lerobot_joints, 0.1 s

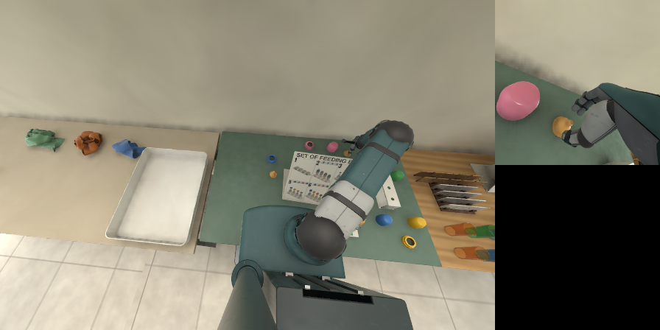R joints 37 72 71 -1 -7, 616 -408 52, -4 -7 -100, 85 -52 0, 41, tips 15 19 124, 24 74 126, 7 75 125. Torso joints 791. Base. Camera 4 179 904, 46 4 -88, 9 -100 0
{"j1.pos": 37.1, "j2.pos": 72.2, "j3.pos": 71.2, "j4.pos": -0.8, "j5.pos": -7.1, "grip.pos": 43, "thumb_x.pos": 15.4, "thumb_y.pos": 18.8, "thumb_z.pos": 124.3, "index_x.pos": 24.0, "index_y.pos": 74.3, "index_z.pos": 125.8, "middle_x.pos": 6.9, "middle_y.pos": 75.1, "middle_z.pos": 125.2, "t1.pos": 791.3, "forward.pos": 0.0, "left.pos": 0.0, "turn_left.pos": 0.0}

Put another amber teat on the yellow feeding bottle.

{"j1.pos": 37.2, "j2.pos": 75.1, "j3.pos": 69.3, "j4.pos": -1.9, "j5.pos": -7.2, "grip.pos": 32, "thumb_x.pos": 15.4, "thumb_y.pos": 23.8, "thumb_z.pos": 124.3, "index_x.pos": 24.0, "index_y.pos": 68.3, "index_z.pos": 125.8, "middle_x.pos": 5.9, "middle_y.pos": 70.1, "middle_z.pos": 125.2, "t1.pos": 791.3, "forward.pos": 0.3, "left.pos": 0.0, "turn_left.pos": 0.0}
